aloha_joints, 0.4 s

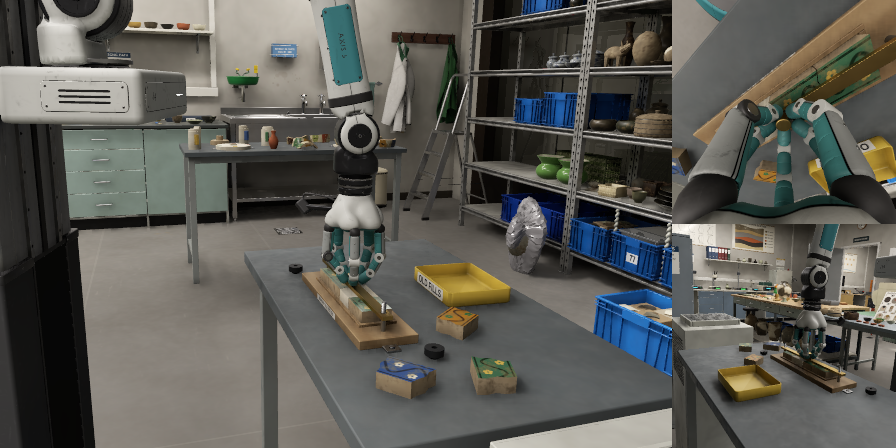R joints -4 52 116 0 12 -11, 485 34 63, 0 0 -100, 97 26 0, 19, tips 0 -16 147, 17 -6 147, 11 15 146, -10 14 147, -17 -5 147. Torso joints 852. Base. Camera 406 -988 397, 4 97 -23, 100 -4 2
[-0.076, 0.915, 2.020, 0.008, 0.207, -0.196, 0.12, 0.000, -0.016, 0.147, 0.017, -0.006, 0.147, 0.011, 0.015, 0.146, -0.010, 0.014, 0.147, -0.017, -0.005, 0.147, 0.852, 0.000, 0.000, 0.000]

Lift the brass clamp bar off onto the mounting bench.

[-0.076, 0.916, 2.019, 0.008, 0.207, -0.196, 0.00, 0.000, -0.015, 0.147, 0.011, -0.003, 0.147, 0.007, 0.010, 0.147, -0.009, 0.012, 0.147, -0.012, -0.004, 0.146, 0.852, 0.000, 0.000, 0.000]
